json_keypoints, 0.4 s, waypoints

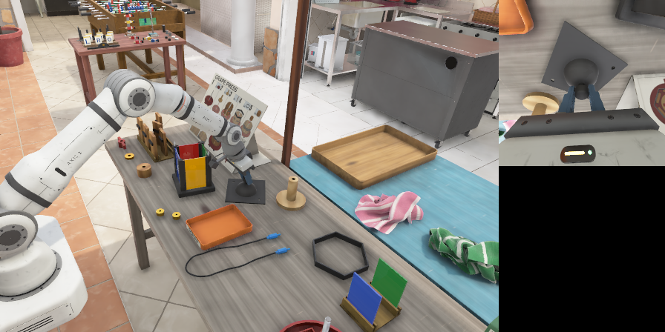R 778 57 57, 36 -2 -93, 4 100 -1, 25. Camera 122 -787 810, 52 66 -55, 80 -60 4
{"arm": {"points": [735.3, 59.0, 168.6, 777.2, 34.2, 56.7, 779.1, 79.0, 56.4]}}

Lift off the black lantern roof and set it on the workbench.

{"arm": {"points": [735.8, 58.9, 168.9, 777.0, 25.7, 56.9, 779.4, 87.5, 56.5]}}
